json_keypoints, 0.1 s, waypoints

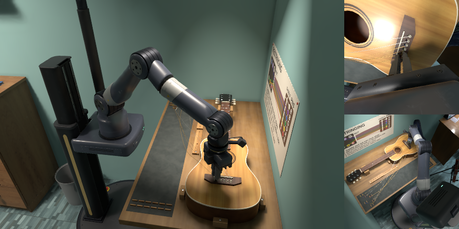R 569 -280 114, 0 1 -100, 57 -82 0, 9. Base. Camera 568 -975 816, -18 82 -54, 98 19 -4
{"arm": {"points": [568.2, -280.8, 233.9, 560.1, -267.9, 114.0, 576.9, -291.8, 113.9]}, "base": [0.0, 0.0, 0.000]}

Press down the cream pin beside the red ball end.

{"arm": {"points": [566.5, -282.1, 243.3, 557.0, -269.7, 123.4, 576.1, -292.4, 123.2]}, "base": [0.3, 0.5, 0.000]}
